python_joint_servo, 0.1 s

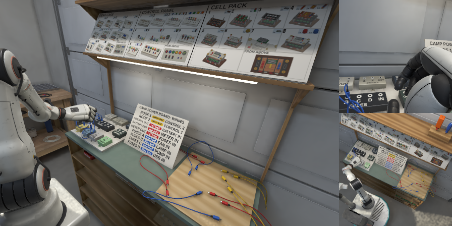R joints -62 10 125 107 -65 2, 512 404 174, 55 31 -77, 79 -48 37, 9, tips 24 45 154, 25 89 156, 9 61 105, -14 57 94, -30 55 85. Torso joints 489. Base. Camera 11 -547 662, 78 48 -40, 55 -83 6
arm.servo_j([-1.075, 0.178, 2.178, 1.875, -1.137, 0.028])
arm.gripper.move(0.009)
arm.move_thumb(0.024, 0.045, 0.154)
arm.move_index(0.025, 0.089, 0.156)
arm.move_middle(0.009, 0.061, 0.105)
arm.move_ring(-0.014, 0.057, 0.094)
arm.move_little(-0.030, 0.055, 0.085)
torso.move(0.489)
base.move(0.000, 0.000, 0.000)

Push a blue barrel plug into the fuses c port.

arm.servo_j([-1.017, 0.086, 2.332, 1.718, -1.105, 0.036])
arm.move_index(0.025, 0.089, 0.157)
arm.move_middle(0.009, 0.062, 0.105)
arm.move_ring(-0.014, 0.058, 0.093)
arm.move_little(-0.030, 0.055, 0.084)
